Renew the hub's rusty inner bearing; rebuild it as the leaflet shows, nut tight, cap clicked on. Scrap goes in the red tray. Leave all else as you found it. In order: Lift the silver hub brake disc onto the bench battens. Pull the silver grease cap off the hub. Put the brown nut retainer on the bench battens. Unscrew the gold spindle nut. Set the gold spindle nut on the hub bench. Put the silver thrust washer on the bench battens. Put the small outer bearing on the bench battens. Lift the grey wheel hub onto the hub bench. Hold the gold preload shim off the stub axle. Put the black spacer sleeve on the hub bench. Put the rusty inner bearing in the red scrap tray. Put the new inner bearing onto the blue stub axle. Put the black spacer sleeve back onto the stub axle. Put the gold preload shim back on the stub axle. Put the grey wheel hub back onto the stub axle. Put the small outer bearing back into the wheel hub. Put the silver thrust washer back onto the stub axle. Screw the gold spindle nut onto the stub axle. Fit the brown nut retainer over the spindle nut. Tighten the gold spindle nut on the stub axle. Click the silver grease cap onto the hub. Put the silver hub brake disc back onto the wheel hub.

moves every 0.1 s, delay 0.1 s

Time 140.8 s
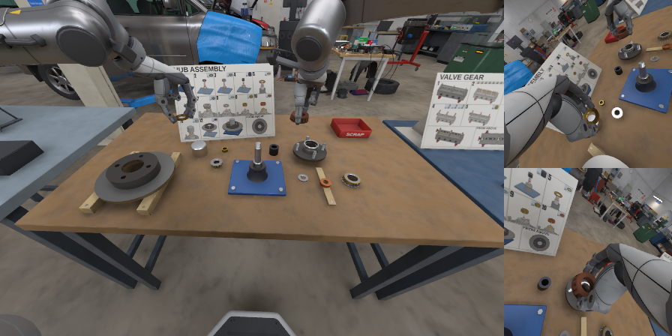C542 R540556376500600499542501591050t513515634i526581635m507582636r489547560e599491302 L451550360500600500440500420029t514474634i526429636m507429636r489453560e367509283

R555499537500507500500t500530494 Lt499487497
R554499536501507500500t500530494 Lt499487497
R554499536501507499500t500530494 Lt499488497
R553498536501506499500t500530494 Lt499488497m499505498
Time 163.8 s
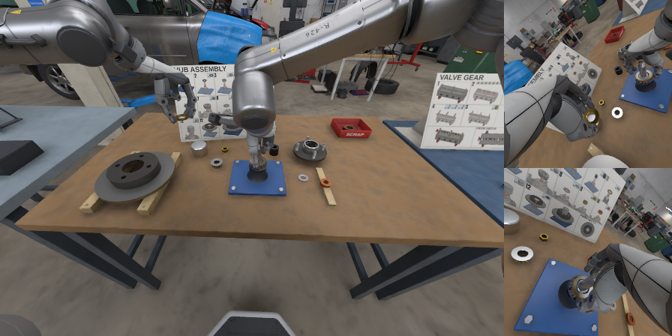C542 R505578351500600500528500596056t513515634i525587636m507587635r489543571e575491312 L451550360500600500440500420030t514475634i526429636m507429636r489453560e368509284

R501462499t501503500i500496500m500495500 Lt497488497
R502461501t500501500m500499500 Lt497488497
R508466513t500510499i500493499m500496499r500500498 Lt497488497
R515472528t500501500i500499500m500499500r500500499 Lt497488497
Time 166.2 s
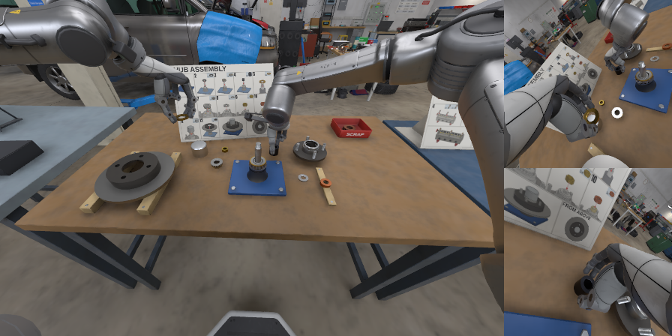C542 R521595385500600500528500596046t514520634i525582635m507582635r489544571e583508319 L451550360500600500440500420029t514475634i526429636m507429636r489453560e367509283

Lt497488498
Rt500501500i500499500m500499500 Lt497488498
Rt501504500i500496500m500495500 Lt497488498
Lt497488497
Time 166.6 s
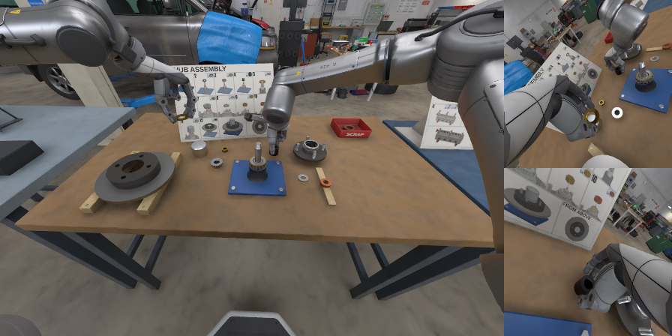C542 R521595385500600500528500596045t514520634i525581635m507582635r489544571e583509319 L451550360500600500440500420030t514475634i526429636m507429636r489453560e367509283

Rt501504500i500496500m500495500 Lt497488497
Ri500496500m500495500 Lt497488497
Rt500503500i500496500m500495500 Lt497488497
Ri500496500m500495500 Lt497488497
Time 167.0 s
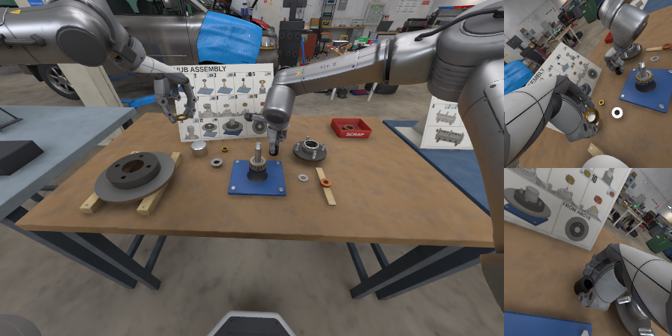C542 R521595385500600500528500596035t514525634i525576635m506575636r489544571e583509319 L451550360500600500440500420029t514475634i526429636m507429636r489453560e367509283

Rt500503500i500496500m500500499 Lt497488497
Rt500498500i500496500m500501499 Lt497488498
Ri500496500 Lt497488498
Rt500503500i500499500m500498500 Lt497488498
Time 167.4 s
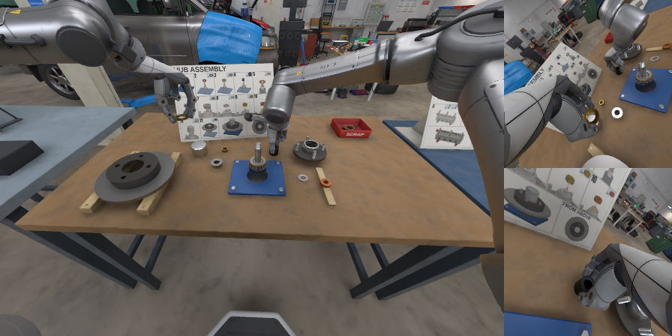C542 R521595385500600500528500596033t514524634i526572635m506575635r489544571e583509319 L451550360500600500440500420030t514475634i526429636m507429636r489453560e367509283

Rt501511499i499497499m500495499r500500498 Lt497488497
Rt501511499r500500497 Lt497488497
Rt501510498i499496499m500495499r500500497 Lt497488497
Rt500511497i500494498m500494498r500500497 Lt497488497
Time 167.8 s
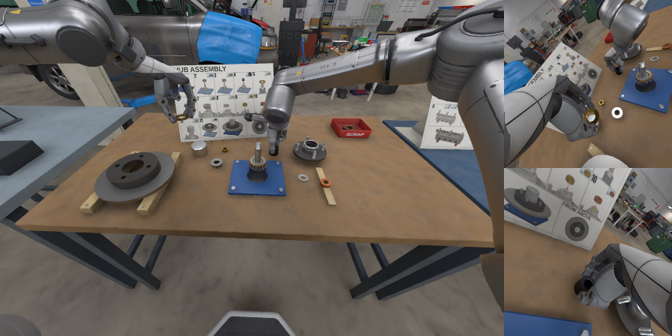C542 R521595385500600500528500596030t515526634i525571635m506574635r489544569e583509320 L451550360500600500440500420029t514475634i526429636m507429636r489453560e367509283

Rt501513497m500493498r500500497 Lt497488497
Rt500513497i499494498r500500497 Lt497488497
R501498499t501515497i499493499m500492498r500500497 Lt497488497
R501493499t501515497r500501497 Lt497488498
R501485499t501516496i499492498r500501497 Lt497488498
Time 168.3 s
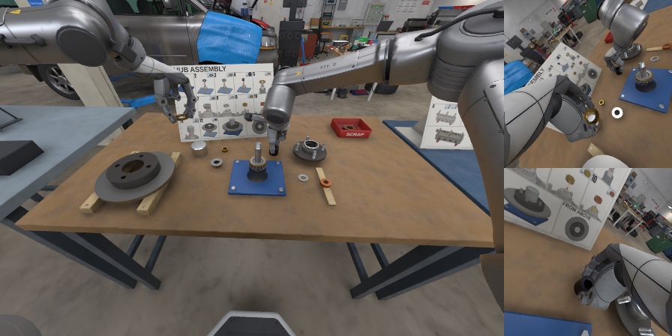C542 R521595385500600500528500596029t515526634i526570635m507573635r489544565e583509319 L451550360500600500440500420029t514475634i526429636m507429636r489453560e367509283

R500473498t501517496m500491497 Lt497488498
R500461496t501517496r500501498 Lt497488497
R498449492t501519495i498491497m500490496 Lt497488497
R495442487t501520495r500501499 Lt497488497
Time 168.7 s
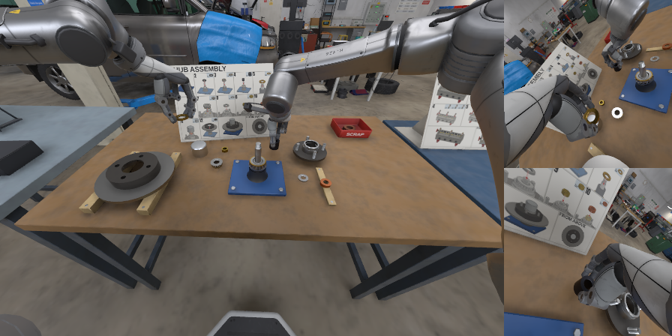C542 R521585385500600500528500596029t515527634i526570635m507573635r489545562e584504317 L451550359500600500440500420030t514475634i526429636m507429636r489453560e367509283

R491443479t501520495r500501499 Lt497488497
R486447471t501520495 Lt497488497
R481456461t501520495e492473484 Lt497488497
R477466454t501520495e489473484 Lt497488498
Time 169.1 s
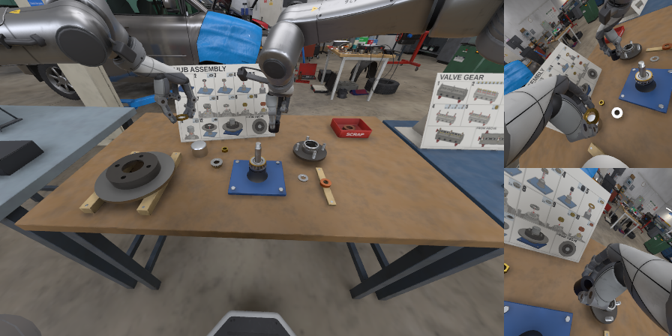C542 R517562377500600500528500596029t515527634i525570635m507573635r489546560e585493310 L451550360500600500440500420029t514475634i526429636m507429636r489453560e367509283

R475479449t501520495 Lt497488498
R475490448t501520495 Lt497488498
R482505460t501520495 Lt497488497
R489516476t501520495i499491498 Lt497488497
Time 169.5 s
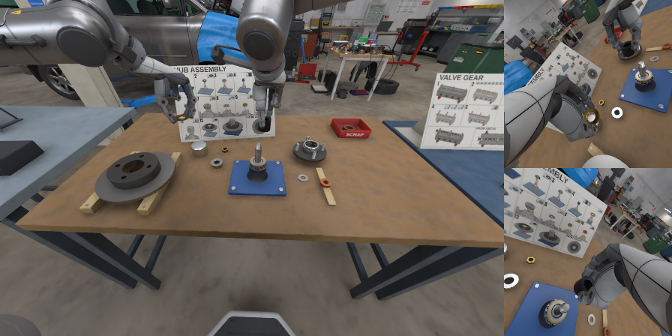C542 R507553357500600501528500596029t515527634i525570635m507573635r489546560e581483304 L451550360500600500440500420030t514475634i526429636m507429636r489453560e367509284

R496515490t501520495 Lt497488497
R500506497t501520495 Lt497488497
R501500498t501520494 Lt497488497
Rt501520494 Lt497488497
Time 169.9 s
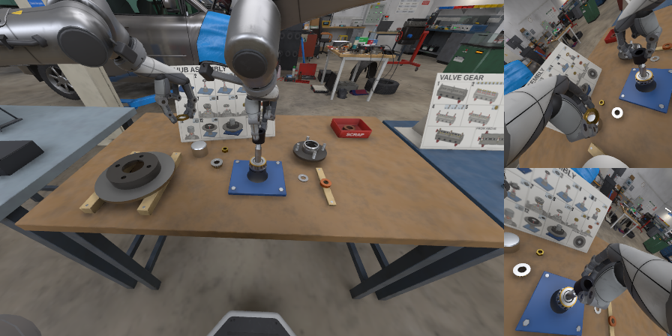C542 R504558351500600500528500596029t515527634i526570635m507573635r489546560e578483304 L451550360500600500440500420029t514475634i526429636m507429636r489453560e368509284

Rt501520494 Lt497488498
Rt500519495 Lt496488498
R501504499t500519495 Lt496488498
R501513499t500519495 Lt497488497
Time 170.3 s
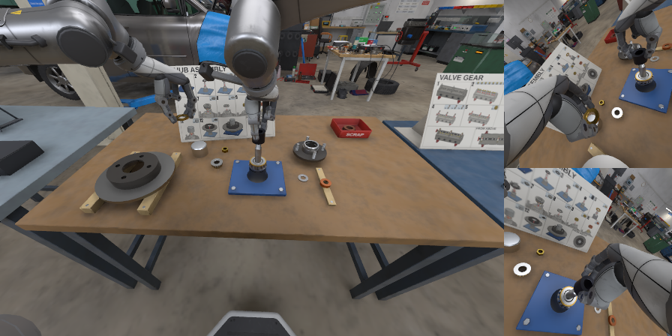C542 R504558351500600500528500596029t515527634i526570635m507573635r489546560e578483305 L451550360500600500440500420030t514475634i526429636m507429636r489453560e367509284

R501520499t500519495 Lt497488497
R501522499t500519495 Lt497488497
R501523499t500519495e494508507 Lt496488497
R501523499t500520495 Lt496488497
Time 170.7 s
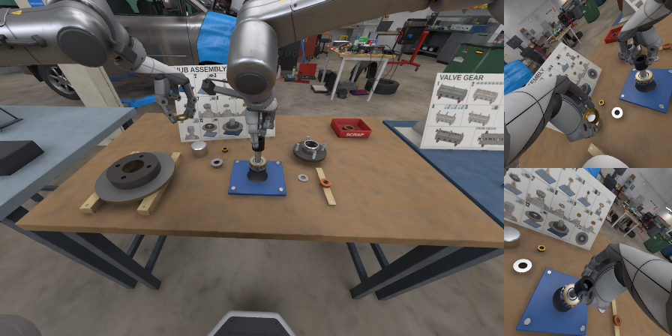C542 R504565351500600500528500596029t515527634i526570635m507573635r489546560e577486307 L451550360500600500440500420029t514475634i526429636m507429636r489453560e367509284

R501520499t500520494 Lt496488497
R501517499t500520494 Lt496488497
R501512499t500520494 Lt496488497
R501505499t500520495 Lt496488498
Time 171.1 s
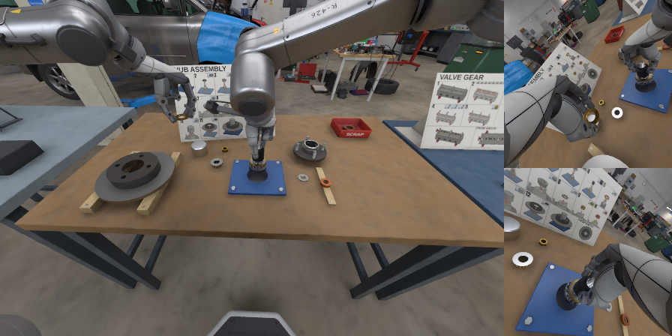C542 R504574351500600500528500596029t515527634i526570635m507573635r489546560e575489310 L451550360500600500440500420029t514475634i526429636m507429636r489453560e367509284

Rt500520495 Lt496488498
Rt500520495 Lt496488498
Rt500520495 Lt496488497
R501500499t500511498i499495499m500494499 Lt496488497
